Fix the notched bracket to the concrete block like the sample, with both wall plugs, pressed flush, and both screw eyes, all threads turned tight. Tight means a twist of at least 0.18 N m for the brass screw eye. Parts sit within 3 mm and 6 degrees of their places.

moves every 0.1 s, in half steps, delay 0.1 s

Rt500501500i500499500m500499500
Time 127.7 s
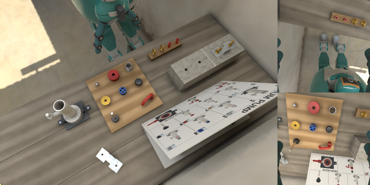C569 R478606336500600500578500562126t500425646i512574647m488574647e406561342 L548596394500600500422500437126t500575645i512426647m488426647e482564418

Rt500509500i500491500m500491500
R500498500t500512500i500488500m500488500
R500496500t500511499i500489499m500489499
Rt500508499i500490499m500490499
Rt500506500i500489500m500489500
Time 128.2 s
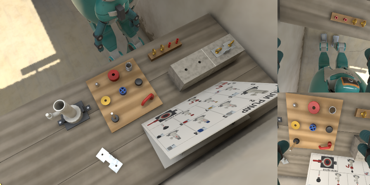C569 R478606336500600500578500562108t500437646i512562647m488562647e406561342 L548596394500600500422500437126t500575645i512426647m488426647e482564418

Rt500506500i500488500m500488500
Rt500506500i500488500m500488500
Rt500507500i500488500m500488500
Rt500508500i500488500m500488500 B501500506
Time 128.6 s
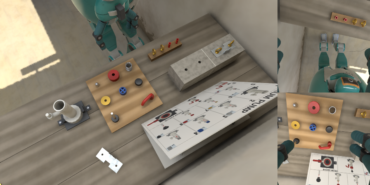C569 R478605336500600500578500562086t500445646i512548647m488548647e406561342 L548596394500600500422500437126t500575645i512426647m488426647e482564418

Rt500509500i500488500m500488500 B504501520
Rt500509500i500488500m500488500 B508501538
Rt500509500i500488500m500488500 B511501552
Rt500509500i500488500m500488500 B512502558
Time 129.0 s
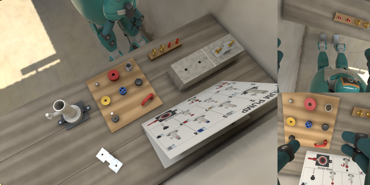C569 R486605337500600500575500567062t500454646i512534647m488534647e414561338 L552596399501600500426500433126t500575645i512426647m488426647e485565418

Rt500512500i500490500m500490500 B511502555
Rt500512500i500495500m500495500 B508501543
Rt500512500i500496500m500496500 B505501526
Rt500509500i500499500m500499500
